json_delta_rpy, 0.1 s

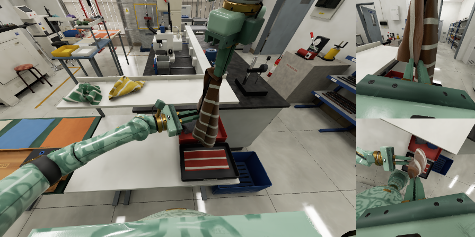R 405 -128 542, 10 1 -99, 57 -82 5, 2. L 429 -85 352, 28 -96 -5, -94 -27 -20, 12. Base. Head -3 48. Camera 112 -4 687, 67 -3 -74, -5 -100 0

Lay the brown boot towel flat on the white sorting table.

{"right": {"grip": 0.01}}
